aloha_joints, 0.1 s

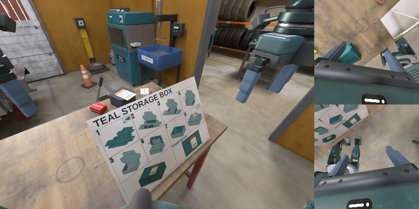R joints 125 63 -87 114 -60 114 -137, 337 -277 331, -1 -1 -100, 25 -97 0, 103. L joints 140 61 -106 113 123 -107 29, 345 270 334, 0 0 -100, -41 -91 0, 108. Torso joints 426. Base. Head -6 38. Camera 115 -9 486, 78 -8 -61, -10 -99 0
[2.437, 1.059, -1.842, 1.968, 2.150, -1.862, 0.512, 0.98, 2.181, 1.102, -1.523, 1.994, -1.042, 1.985, -2.388, 0.94, 0.426, 0.000, 0.000, 0.000, -0.103, 0.662]

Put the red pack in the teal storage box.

[2.437, 1.060, -1.842, 1.969, 2.150, -1.862, 0.512, 0.98, 2.182, 1.102, -1.523, 1.995, -1.041, 1.985, -2.387, 0.94, 0.426, 0.017, -0.027, -0.024, -0.102, 0.662]
